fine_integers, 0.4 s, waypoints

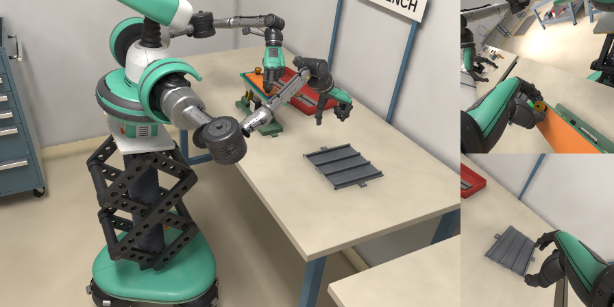R 491 -410 1074, 1 0 -100, 100 -1 1, 65, tips 15 6 125, 24 86 126, 6 87 125, -10 40 66, -21 39 59. L 449 -84 1045, 1 0 -100, 45 89 1, 20, tips 15 -29 124, 24 -62 126, 6 -64 125, -10 -43 56, -22 -42 51. Base. Camera -279 -1309 1750, 35 73 -58, 91 -41 2
49055,-41021,107392,22280,22027,46,6503,1545,641,12450,2375,8623,12561,634,8665,12538,-971,4011,6631,-2145,3942,5910,44913,-8412,104511,7268,30469,87,1980,1471,-2853,12393,2410,-6250,12550,599,-6415,12549,-1022,-4276,5568,-2181,-4151,5104,0,0,0

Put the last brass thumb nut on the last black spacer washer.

49053,-41004,107401,22281,22032,47,6557,1552,581,12452,2373,8641,12561,631,8683,12540,-972,4012,6637,-2135,3948,5845,44963,-8414,104578,16117,26904,56,522,1371,-3999,12088,2270,-5571,12347,593,-5839,12342,-1057,-4224,5610,-2108,-4068,5197,15,-3,-1
